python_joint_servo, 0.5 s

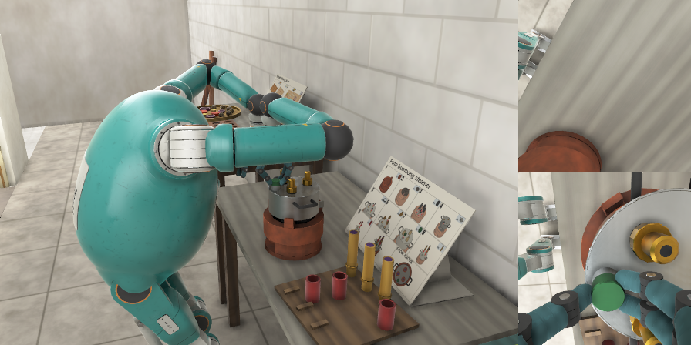R joints 102 35 -68 119 90 -96 105, 339 8 240, 2 -1 -100, 100 0 2, 17, tips 0 -17 144, 12 17 146, -12 18 146. L joints 97 84 -84 133 -90 76 101, 363 245 190, 0 2 -100, 87 50 1, 126, tips 0 95 132, 12 -93 134, -12 -93 134. Torso joints 443. Base. Camera -86 -1190 769, 28 89 -37, 95 -31 -2
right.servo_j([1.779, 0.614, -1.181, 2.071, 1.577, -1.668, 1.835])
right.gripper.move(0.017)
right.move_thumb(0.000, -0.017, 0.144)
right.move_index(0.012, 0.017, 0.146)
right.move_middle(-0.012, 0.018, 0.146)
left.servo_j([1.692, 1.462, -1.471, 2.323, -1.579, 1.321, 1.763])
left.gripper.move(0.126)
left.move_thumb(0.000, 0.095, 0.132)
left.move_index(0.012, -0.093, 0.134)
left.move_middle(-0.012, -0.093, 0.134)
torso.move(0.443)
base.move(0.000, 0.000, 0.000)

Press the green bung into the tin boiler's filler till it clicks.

right.servo_j([1.780, 0.615, -1.178, 2.069, 1.582, -1.668, 1.833])
right.gripper.move(0.021)
right.move_thumb(0.000, -0.020, 0.144)
right.move_index(0.012, 0.020, 0.146)
right.move_middle(-0.012, 0.020, 0.146)
left.move_thumb(0.000, 0.095, 0.131)
left.move_index(0.012, -0.094, 0.134)
left.move_middle(-0.012, -0.094, 0.134)
